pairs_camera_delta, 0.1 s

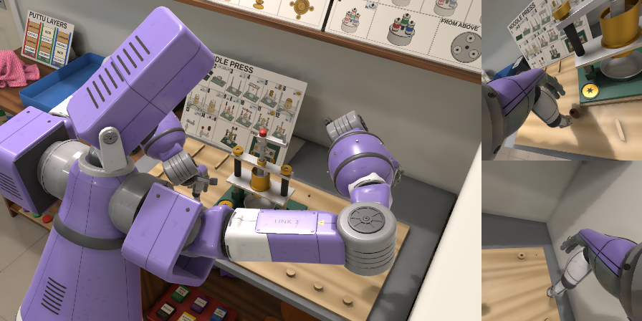R 315 58 1196, -1 76 65, 95 -19 24, 89, tips 15 -5 124, 24 98 125, 6 99 125, -10 40 66. L -116 100 1412, 0 76 65, -15 64 -75, 48, tips 15 -15 124, 24 -78 125, 6 -78 125, -10 -40 66. Base. Camera 1100, 1 -76 -65

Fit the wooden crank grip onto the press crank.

R: position x=+0 y=+0 z=+0 grip=-1 thumb thumb_x=+0 thumb_y=+0 thumb_z=+0 index index_x=+0 index_y=+0 index_z=+0 middle middle_x=+0 middle_y=+0 middle_z=+0 ring ring_x=+0 ring_y=+0 ring_z=+0 | L: position x=-1 y=+24 z=+21 rotation rx=+0.0 ry=-1.1 rz=-1.0 grip=-1 thumb thumb_x=+0 thumb_y=-1 thumb_z=+0 index index_x=+0 index_y=+0 index_z=+0 ring ring_x=+0 ring_y=+0 ring_z=+0 | base forward=+0 left=+0 turn_left=+0.0
